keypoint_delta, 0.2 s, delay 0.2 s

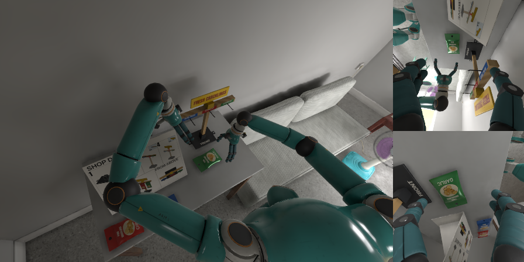R 224 834 480, -23 96 -17, 33 -9 -94, 122, tips 0 -70 145, 12 69 147, -12 69 146. L -10 603 443, 35 92 16, -50 4 87, 122, tips 0 70 146, 12 -68 146, -12 -69 146. Base. Camera 968, 7 81 58, 100 -9 0

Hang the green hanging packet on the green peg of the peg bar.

R451523506471492493535512513t500500500i500500499m500500500 L499565430497501494491504501t500499500i500500500m500500501 B500500500
